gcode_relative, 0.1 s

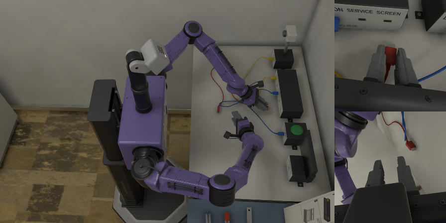R 447 114 880, -24 91 -34, 8 -33 -94, 26. L 606 217 816, 75 -14 -65, -18 -98 -1, 20. Base. Camera 238 -763 2224, -7 56 -83, 100 4 -6

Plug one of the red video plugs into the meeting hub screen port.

T2 G91 G1 X8.8 Y0.0 Z-2.6 A0.0 B-0.3 C1.0 S0.0
